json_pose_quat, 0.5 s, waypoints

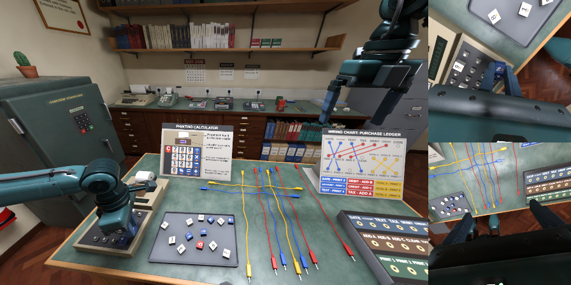R 462 -295 1197, 0 0 -100, 0 -100 0, 110. L 336 266 891, 1 -1 -100, -95 -32 -1, 19. Base. Camera 119 6 1320, 86 6 -51, 7 -100 0
{"right": {"position": [0.462, -0.295, 1.197], "rotation": [0.001, -1.000, 0.001, 0.000], "gripper": 0.110}, "left": {"position": [0.336, 0.266, 0.891], "rotation": [0.001, 0.813, -0.583, 0.006], "gripper": 0.019}, "base": [0.000, 0.000, 0.000]}

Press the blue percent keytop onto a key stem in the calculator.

{"left": {"position": [0.319, 0.355, 0.882], "rotation": [-0.002, 0.692, -0.721, 0.002], "gripper": 0.013}}
